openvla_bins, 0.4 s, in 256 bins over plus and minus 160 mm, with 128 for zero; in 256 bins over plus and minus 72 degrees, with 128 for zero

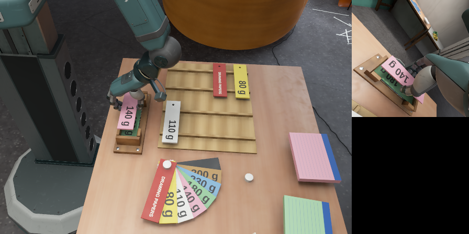R -133 -31 926, 3 53 85, -100 -3 5, 39, tips 15 20 125, 21 73 125, 4 74 125. Base. Camera 1583, 1 -65 -76

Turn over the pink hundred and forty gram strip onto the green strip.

131 137 138 127 128 128 63 128 128 128 128 128 128 128 128 128 128 128 128
